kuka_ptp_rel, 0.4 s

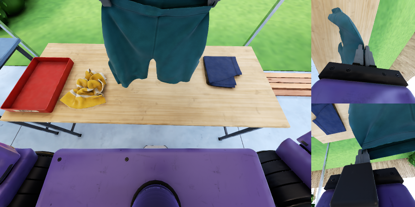R joints 149 33 52 87 -39 -85 -113, 590 -191 535, 50 0 -86, 1 100 1, 2. L joints 165 8 20 85 -6 -64 -50, 597 166 535, 51 -1 -86, 86 -2 51, 7. Torso joints 839. Base. Head 0 64. Camera 112 0 734, 44 0 -90, 0 -100 0

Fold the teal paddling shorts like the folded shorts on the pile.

R: PTP_REL {A1 -1.45, A2 -1.27, A3 -0.33, A4 -1.24, A5 -3.71, A6 3.35, A7 -0.29}
R: GRIP(0.0)
L: PTP_REL {A1 -1.61, A2 -0.74, A3 -0.47, A4 -0.98, A5 -1.95, A6 4.19, A7 -0.50}
L: GRIP(6.4)
